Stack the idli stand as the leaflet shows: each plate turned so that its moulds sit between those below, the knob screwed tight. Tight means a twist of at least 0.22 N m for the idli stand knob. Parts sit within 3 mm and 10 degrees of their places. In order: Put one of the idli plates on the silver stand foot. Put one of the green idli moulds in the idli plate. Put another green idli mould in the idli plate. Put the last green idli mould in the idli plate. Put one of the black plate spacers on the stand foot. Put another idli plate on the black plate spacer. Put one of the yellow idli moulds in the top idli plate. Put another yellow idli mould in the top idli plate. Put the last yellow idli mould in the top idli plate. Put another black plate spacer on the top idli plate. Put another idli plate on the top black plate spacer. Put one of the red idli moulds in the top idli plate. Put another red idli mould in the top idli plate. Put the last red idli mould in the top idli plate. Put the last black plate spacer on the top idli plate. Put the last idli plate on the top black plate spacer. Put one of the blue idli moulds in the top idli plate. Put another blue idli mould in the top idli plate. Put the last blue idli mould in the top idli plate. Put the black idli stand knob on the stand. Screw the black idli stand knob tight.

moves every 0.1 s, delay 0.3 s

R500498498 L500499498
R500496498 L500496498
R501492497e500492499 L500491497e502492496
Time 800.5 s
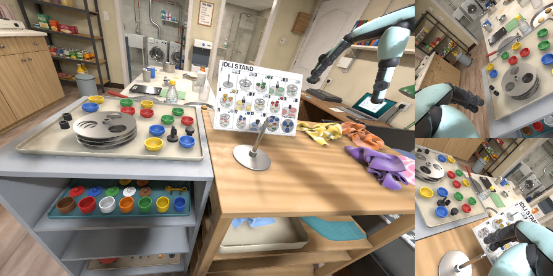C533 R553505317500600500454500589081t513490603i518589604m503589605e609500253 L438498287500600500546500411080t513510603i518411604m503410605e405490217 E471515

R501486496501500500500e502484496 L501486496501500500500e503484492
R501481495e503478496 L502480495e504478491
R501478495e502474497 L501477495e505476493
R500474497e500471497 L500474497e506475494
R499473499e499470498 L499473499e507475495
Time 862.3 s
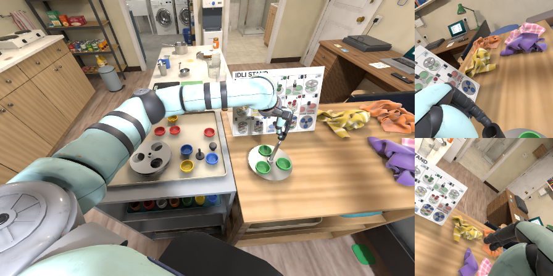C548 R615509285500600500537500593081t513490603i518589604m503589605e598492195 L558591342521594474422500437009t513476604i513447605m506462553e456557334 E522545

L498504499
L498504499
L498504499
L499504499
L499504499
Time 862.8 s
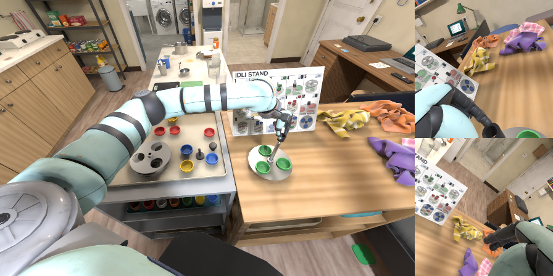C548 R616509285500600500537500593081t513490603i518589604m503589605e598492195 L558593342521594474422500437009t513476604i513447605m506462553e456558334 E522545

L499504499
L499504500
L498504500
L498504499
L498504499
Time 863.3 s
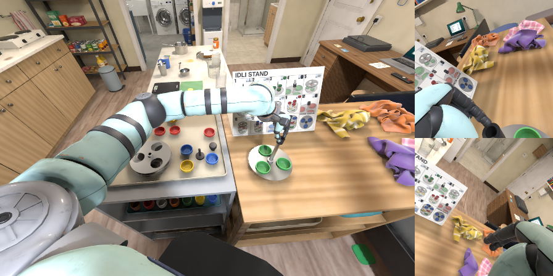C548 R616509285500600500537500593081t513490603i518589604m503589605e598492195 L558596341521594474422500437009t513476604i513447605m506462553e456560333 E522545

L499502499
L499500499
hold
hold
hold
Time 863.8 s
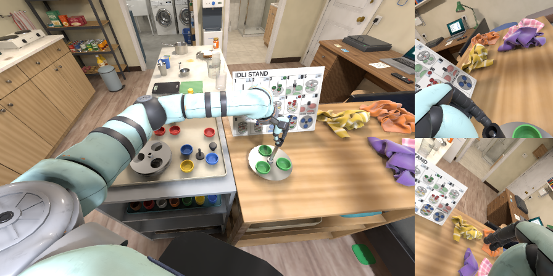C548 R616509285500600500537500593081t513490603i518589604m503589605e598492195 L558599341521594474422500437009t513476604i513446605m506462553e456562333 E522545

hold
L498498500
hold
L498498499
hold
hold
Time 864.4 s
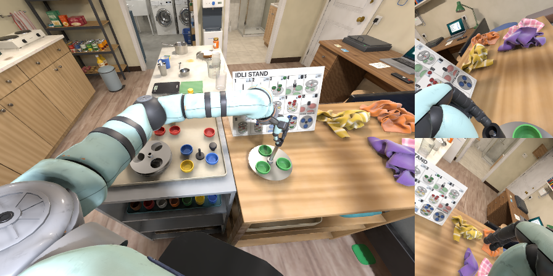C548 R616509285500600500537500593081t513490603i518589604m503589605e598492195 L558599342521594474422500437009t513476604i513446605m506462553e456562333 E522545

L498510499
L498523499
L499529499
L498531500
L498532500
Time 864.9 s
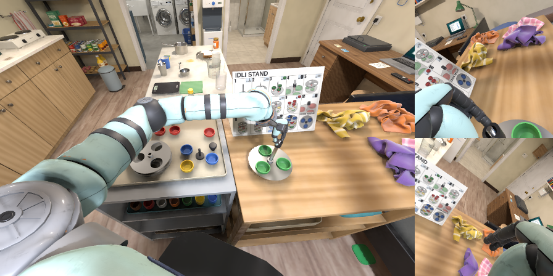C548 R615509285500600500537500593081t513490603i518589604m503589605e598492195 L557603342521594474422500437009t513476604i513446605m506462553e455563333 E522545

L499530499
L499524499
L498517499t500493498i501509497
L498508499t500498499i500503499
L499502499t500501500i500499500
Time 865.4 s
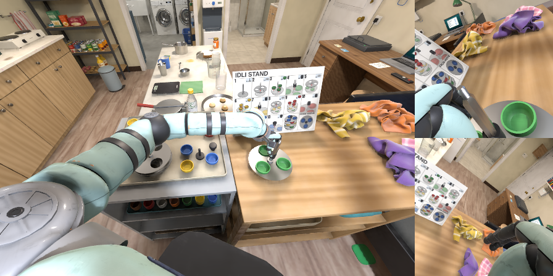C548 R616509285500600500537500593081t513490603i518589604m503589605e598492195 L557620342521594473422500437009t513476604i513446605m506462553e456573330 E522545

Lt500501500i500499500
Lt500502500i500498500
Lt500502500i500498500
Lt500506500i500493500m500500501
Lt500507500i500492500m500501505
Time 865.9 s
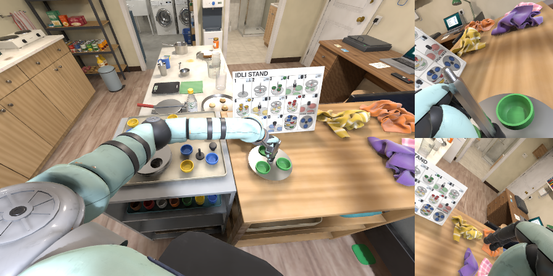C548 R616509285500600500537500593081t513490603i518589604m503589605e598492195 L558624342521594474422500437012t513478604i512445605m506462553e456576328 E522545

Lt500505500i500494500
Lm499500505
L498497501m499500505
L494490505
L488482510m500501504
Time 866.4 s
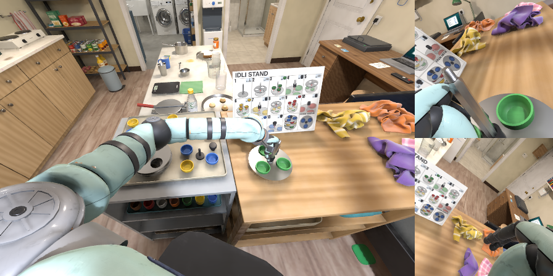C548 R616509285500600500537500593081t513490603i518589604m503589605e598492195 L558624342521594474422500437022t513484604i512437605m506463557e457576328 E522545

L482478513m500500502
L476477513
L464482509500502500500
L453489504500504500500
L448494502499504500500
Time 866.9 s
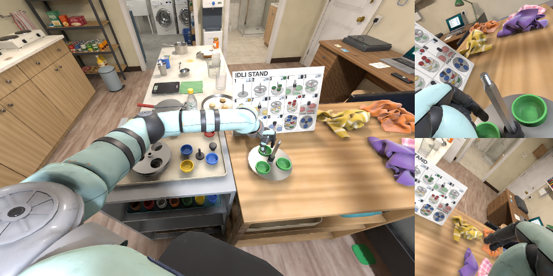C548 R615509285500600500537500593081t513490603i518589604m503589605e598492195 L552616347521594474422500437022t513485604i513436605m505463562e452572330 E522545

L448498501499504500500
L448500501499505500500
L448501501499505500500
L448503500499505501500
L447503500499505501500
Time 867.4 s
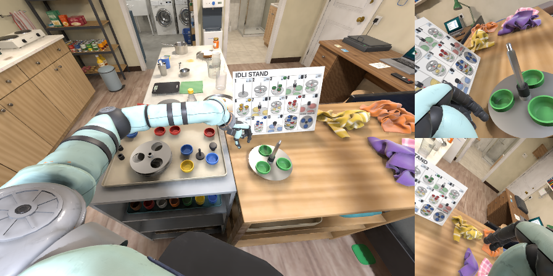C548 R616509285500600500537500593081t513490603i518589604m503589605e599492195 L526613349520594473419501442022t513485604i513436605m505463562e429568331 E522545

L448504501500505500500
L448504501500505500500
L448504501499504500500
L448505501499504500500
L448505501499505500500
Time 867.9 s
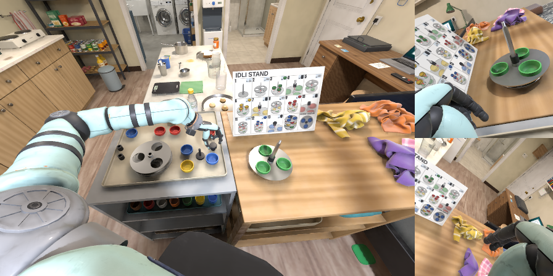C548 R616509285500600500537500593081t513490603i518589604m503589605e599492195 L498615350517594471414501449022t513485604i513436605m505463562e405565322 E522545

L448505501500505501500
L448505502500504501500
L448505502499504500500
L448505501499505500500
L449505501500505501500e488490486
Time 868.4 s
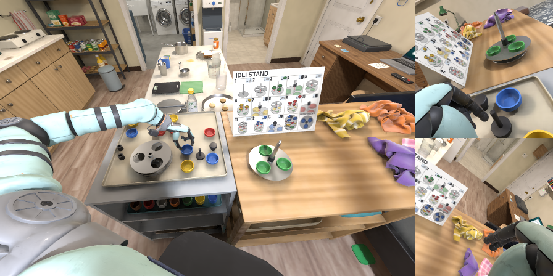C548 R616509285500600500537500593081t513490603i518589604m503589605e599492195 L469617350515594470410500457022t513485604i513436605m505463562e389560310 E522545

L449505502500504501500e491492489
L451505502499504500500e493496490
L461503501500503500500e495497493
L472502500500502501500
L485500500500502501500
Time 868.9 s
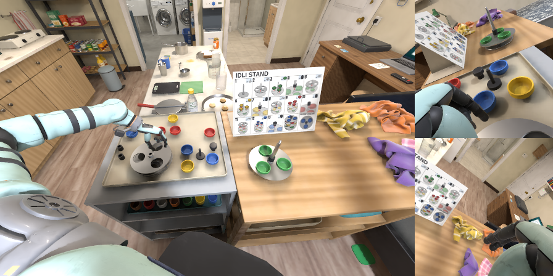C548 R616509285500600500537500593081t513490603i518589604m503589605e599492195 L441621352513594468407500464022t513485604i513436605m505463562e381555301 E522545

hold
L500499499
hold
hold
hold
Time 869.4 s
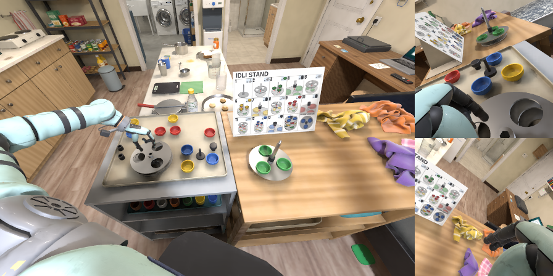C548 R616509285500600500537500593081t513490603i518589604m503589605e599492195 L431622352511594468405500467022t513485604i513436605m505463562e379554299 E522545

L501498498
hold
L501499499
hold
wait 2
L501507496
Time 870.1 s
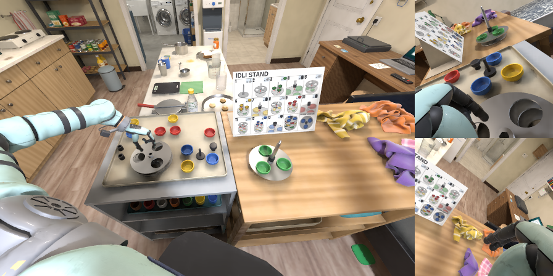C548 R616509285500600500537500593081t513490603i518589604m503589605e599492195 L431622352511594468405500467022t513485604i513436605m505463562e379554299 E522545

L503515494500501500500t500498501i500503500
L503515494t500497500i500504499
L502512495500501500500t501492499i501509498m500500498
L501507497t500496500i500504500m500500501
Lt500496500i500503500m500500501
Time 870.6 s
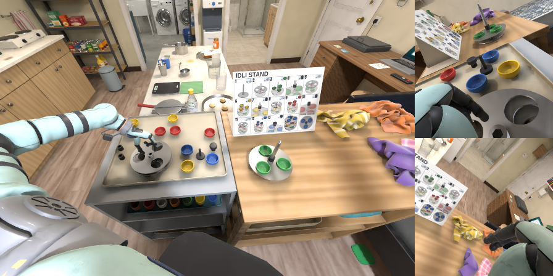C548 R616509285500600500537500593081t513490603i518589604m503589605e599492195 L432627351511594467405500468021t513484604i513437605m505463562e379556299 E522545

L500499498i499501501
Lt500497500i500503500
Lt500497500i500504500
Lt500496500i500505500
Li500499500
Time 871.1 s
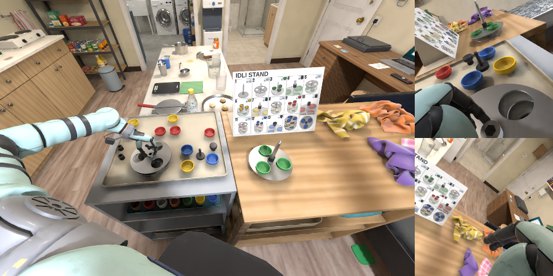C548 R616509285500600500537500593081t513490603i518589604m503589605e599492195 L432630350511594467405500469013t513478604i513443605m505463563e380559299 E522545

Lt499500500i500501500
Lt500493498i501508498m500500499
Lt501487496i502515496m500500497
L501497499t501483495i503518494
L502485499t501484495m500500497
L507472499500498500500t501486496i502514495m500500497
L522466497500492500500t501487496i501512496
L538466495500486500500t501486495i501514495m500500497
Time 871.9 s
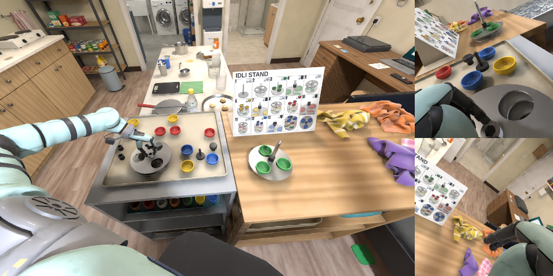C548 R616509285500600500537500593081t513490603i518589604m503589605e599492195 L432629350511594467405500469008t513476604i513446605m505463560e380559299 E522545

L547470495500483500500t502484495i502516495
L551475495500482500500t502483494i503517494m500500497
L552479495500483499500
L552481495500483499500m500500498
L553482494500482499500
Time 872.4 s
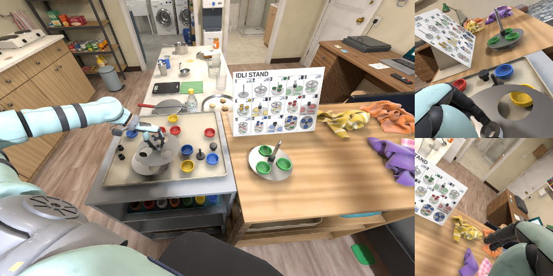C548 R616509285500600500537500593081t513490603i518589604m503589605e599492195 L447614349516594470412499452008t513475604i513446605m505463557e379548298 E522545

L555482493500482499500m500499498
L555483494501482499500
L554485495501482500500
L555485495501482500500
L555485495501482499500
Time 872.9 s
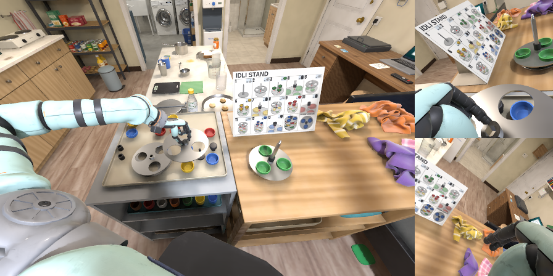C548 R616509285500600500537500593081t513490603i518589604m503589605e599492195 L476605347525594476433498426008t513475604i514446605m505463554e385548307 E522545

L556486495501482499500
L555488494501482500500
L556489494501482500500
L556490494501482500500
L556491493501482500500
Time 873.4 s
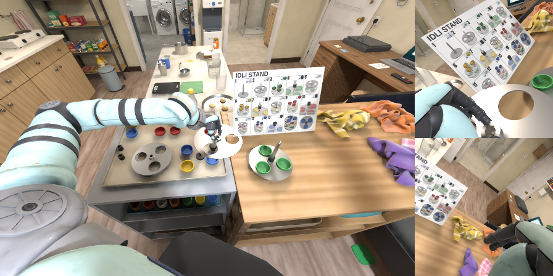C548 R616509285500600500537500593081t513490603i518589604m503589605e599492195 L506598345532594486461499408008t513475604i514446605m505462553e408559325 E522545

L556493493501482500500
L555496494501482500500
L553498494501483500500
L543500495501486500500
L531501495501490500500
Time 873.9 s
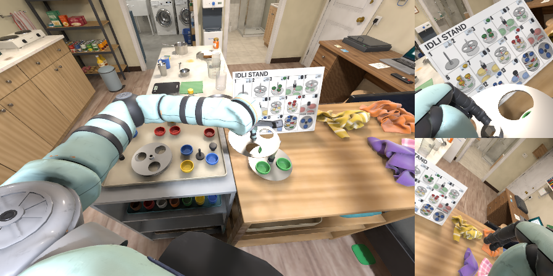C548 R616509285500600500537500593081t513490603i518589604m503589605e599492195 L537594343534594497495499400008t513475604i514446605m505462553e447560334 E522545

L516500497501494499500
Lt503484495
hold
hold
hold
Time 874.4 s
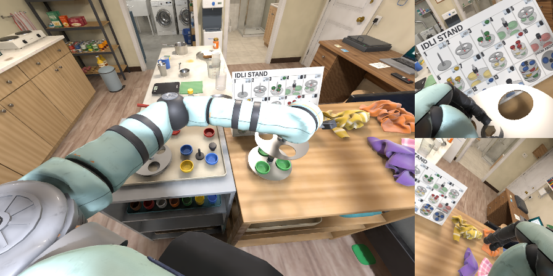C548 R615509285500600500537500593081t513490603i518589604m503589605e598492195 L557595341533594505517499402008t513475604i514446605m505462553e473557329 E522545

hold
L499499499501501501500
L499499499502503502500
L498499499502504503500
L498499499502504503500
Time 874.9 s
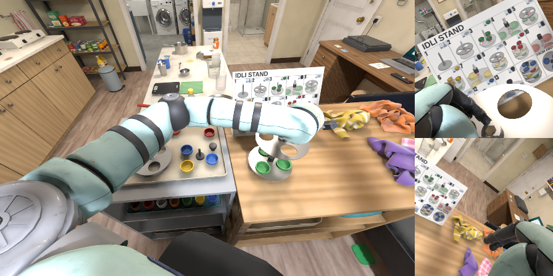C548 R616509285500600500537500593081t513490603i518589604m503589605e598492195 L558595341534594506518500402008t514475604i514446605m505462553e473558329 E522545

L498501500501503502500
L498502499
L499503499
L499504499
L498504499
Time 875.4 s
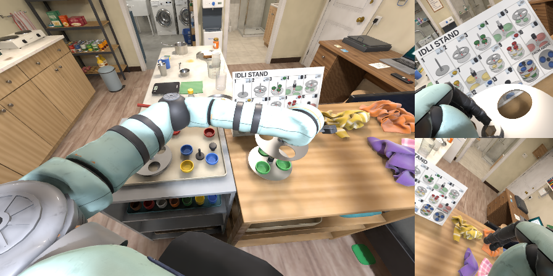C548 R615509285500600500537500593081t513490603i518589604m503589605e598492195 L557596341530595507511503401008t514475604i514446605m505462553e473558329 E522545

L498503499
L499503499
L499504499
L498504499
L498503500
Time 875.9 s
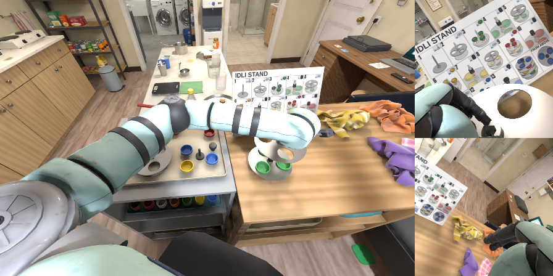C548 R615509285500600500537500593081t513490603i518589604m503589605e598492195 L557599341530595506511503401008t514475604i514446605m505462553e473559328 E522545

L498502499
hold
L499498499
hold
hold
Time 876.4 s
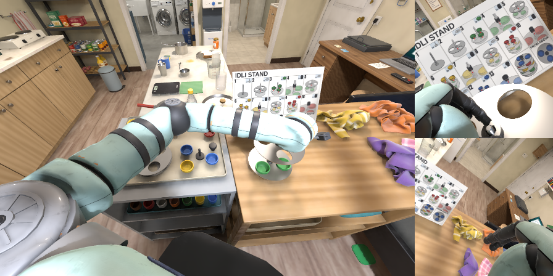C548 R615509285500600500537500593081t513490603i518589604m503589605e598492195 L557602341529595506511503401008t515475604i514446605m505462553e473561328 E522545

hold
hold
L497497499
hold
L498498499
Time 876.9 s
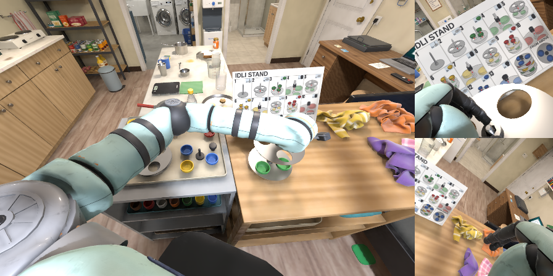C548 R615509285500600500537500593081t513490603i518589604m503589605e598492195 L557602341529595506511503401008t515475604i514446605m505462553e473561328 E522545

hold
hold
L498511499
L498525499
L498531499e501514496
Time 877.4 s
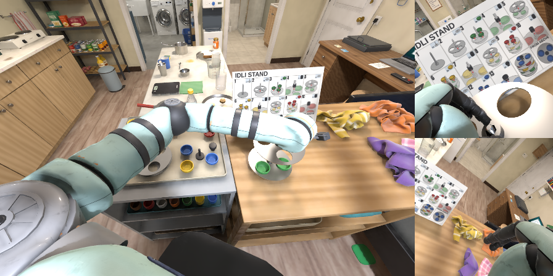C548 R615509285500600500537500593081t513490603i518589604m503589605e598492195 L557602341530595506511503401008t515475604i514446605m505462553e473561328 E522545

L498532499500499500500
L498526499
L498519499t500488497i501513496
L498510499t500496499i500504499
L498503499t500501500i500499500
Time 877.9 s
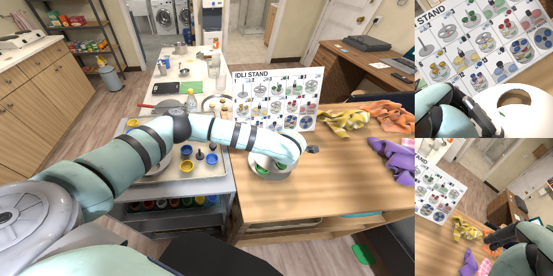C548 R615509285500600500537500593081t513490603i518589604m503589605e598492195 L557616341529595506512503401008t515475604i514446605m505462553e473567326 E522545

Lt500501500i501499500
Lt500502500i501499500
Lt500502500i500498500
Lt500506500i500495500m500500501
Lt499507500i500492500m500501505
Lt498506500i499494500
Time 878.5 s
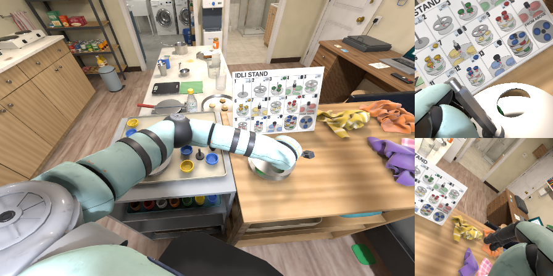C548 R615509285500600500537500593081t513490603i518589604m503589605e598492195 L557621341529595507512503401012t515477604i514444606m505462553e473571325 E522545

Lt498504500m500500505
L497497499m500500505
L490489498m500500505
L482480498t500502500i500498500
L474477501t500507500i500493500
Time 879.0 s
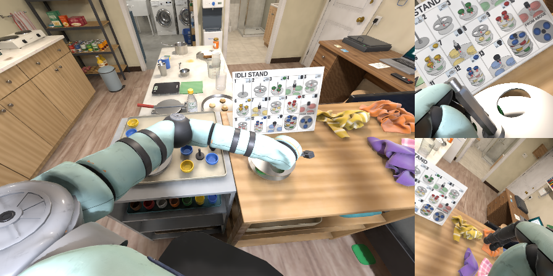C548 R615509285500600500537500593081t513490603i518589604m503589605e598492195 L557621341529595507512503401022t513484604i513436606m505463558e473571325 E522545

L466479505500500501500t500513500i500488500e471487513
L458484512500501502500t500517500i500484500
L451490518499502503500
L448496521499503503500
L447499521499503503500
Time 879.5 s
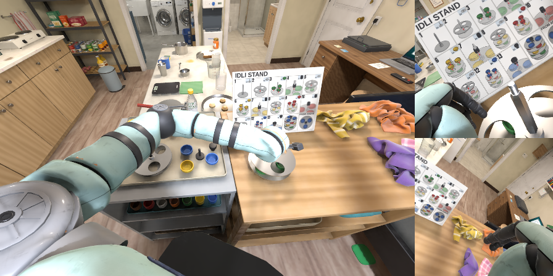C548 R615509285500600500537500593081t513490603i518589604m503589605e598492195 L544612343529595507512504401035t513493605i513428606m505463562e463567330 E522545

L447500521499502504500
L449501522499502504500e452489497
L449502522499503503500
L449502521500503503500
L448503521500502503500
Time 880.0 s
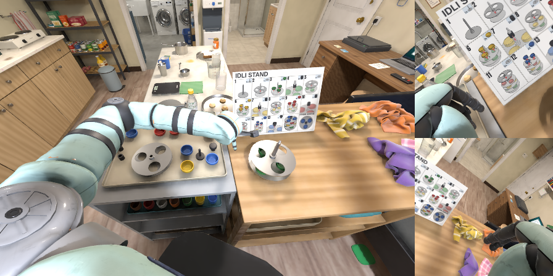C548 R616509285500600500537500593081t513490603i518589604m503589605e599492195 L516611354524597504507503400050t513504604i513419606m505463562e435563333 E522545

L449504521499502503500
L449504521500502503500
L449503521500502503500
L449504521500502503500e472484483
L449504521500502503500
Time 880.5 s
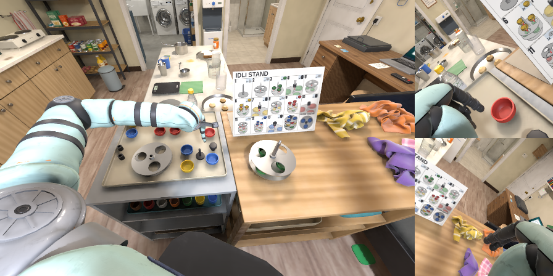C548 R616509285500600500537500593081t513490603i518589604m503589605e599492195 L488613366519598502501502400050t513504604i513418606m505463562e410557326 E522545

L450504521499503503500
L450504521500503503500
L449505521500502503500
L449505520500502503500
L450504520500502503500
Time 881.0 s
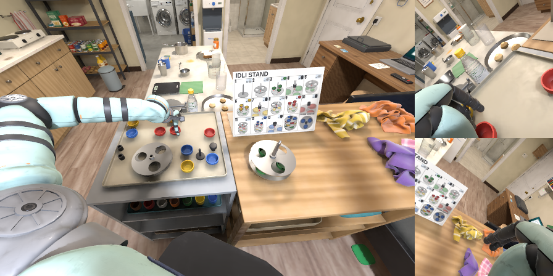C548 R616509285500600500537500593081t513490603i518589604m503589605e599492195 L459616378513599501496501400050t513504604i513418606m505463562e394549317 E522545

L450504520500502503500
L449504521501503503500
L449504521501503503500
L450504520500502504500
L450504520501502504500
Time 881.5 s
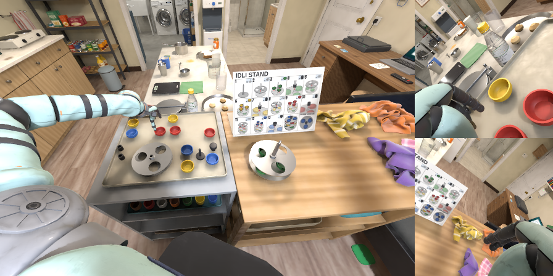C548 R616509285500600500537500593081t513490603i518589604m503589605e599492195 L431620390508600500492500400050t513504604i513418606m505463562e388546311 E522545

L450504520501503503500
L451503520501503503500
L460502516501502503500
L471501511500501503500
L485500505500501502500
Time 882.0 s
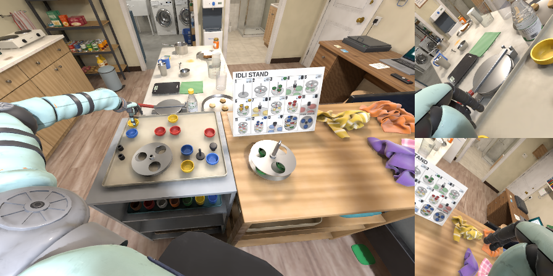C548 R616509285500600500537500593081t513490603i518589604m503589605e599492195 L403623402503600500487500401050t513504604i513418606m505463562e389550311 E522545

hold
hold
hold
hold
hold
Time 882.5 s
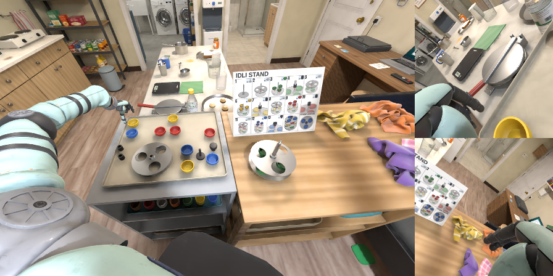C548 R616509285500600500537500593081t513490603i518589604m503589605e599492195 L392623406500600500485500401050t513504604i513418606m505463562e393558314 E522545

L502499499
hold
L502498499
hold
hold
hold
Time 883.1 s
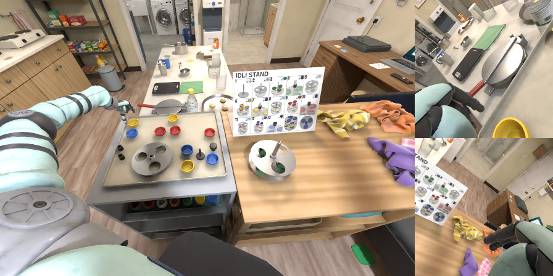C548 R616509285500600500537500593081t513490603i518589604m503589605e599492195 L392624406500600500485500401050t513504604i513418606m505463562e393558314 E522545

Lm500500501
Lt500501500i502498500m499500510
Lt500504499i504495499m499489528
Lt500506499i506493499m499463540
Lt500506499i506494499m501451533
Lm501458516
Lm501476503
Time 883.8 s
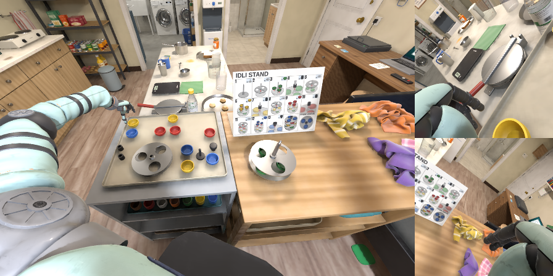C548 R616509285500600500537500593081t513490603i518589604m503589605e599492195 L393624406500600500485500401052t513504604i514417606m504463573e393558314 E522545

Lm501490499
hold
hold
L500509499t500493501i500505501m500505500
L500520500t500491501i500508501m500508500
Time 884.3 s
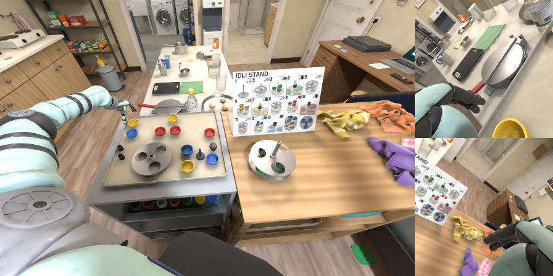C548 R616509285500600500537500593081t513490603i518589604m503589605e599492195 L393624406500600500485500401080t513510603i520412605m505412606e393558314 E522545

L500521500i500511500m500512500
L500517500t500494500i500500499m500505500
L500510499t500494500m500505500
Lt499494500i500500499m500505500
Lt499493500
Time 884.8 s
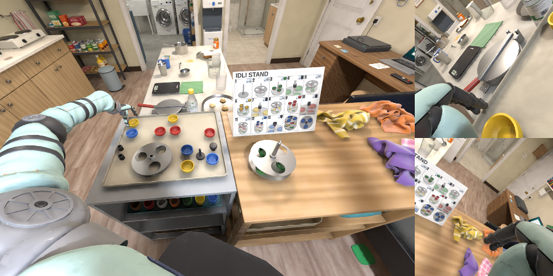C548 R616509285500600500537500593081t513490603i518589604m503589605e599492195 L393631407500600500485500401071t513503604i520421607m506418605e395563316 E522545

L500498499t500494500m500505500
Lt500494500i500504500m500505500
L501498499t500495500i500504500m500505500
Lt500495500i500504500m500505500
Lt500501500i500504500m500499500
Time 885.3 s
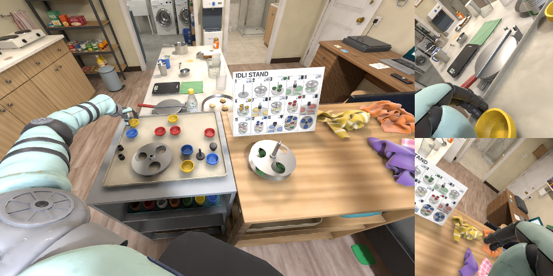C548 R616509285500600500537500593081t513490603i518589604m503589605e599492195 L393634407500600500485500401057t512494604i520423606m506426605e397565316 E522545

Lt500501500i500504500m500499500
Li500504500
Li500501500
Lt500495500m500502500
Lt501490500i500502500m500504500
Lt501487499i500504500m500506499
Li499505500
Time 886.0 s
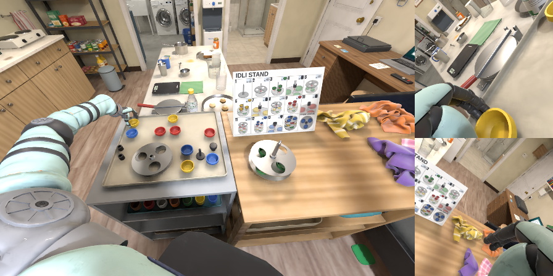C548 R616509285500600500537500593081t513490603i518589604m503589605e599492195 L393634407500600500485500401053t513494604i520429605m506427605e397565316 E522545

L501497499i499507500m500506499
L503486498m500506499e495486500
L508474496e488475496
L522470492500504500500t500489499
L538472487500509500500
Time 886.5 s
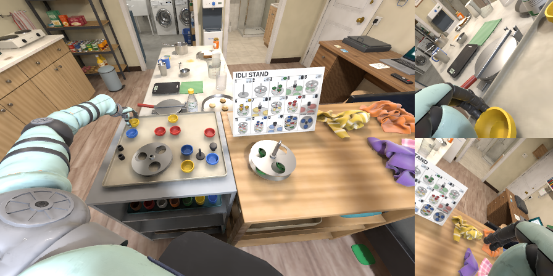C548 R616509285500600500537500593081t513490603i518589604m503589605e599492195 L393633407500600500485500401049t513491604i520429606m505429605e397565316 E522545

L548477485500512500500
L551482485500513500500
L553485485499514499500
L554486486499514499500
L553487486500514499500
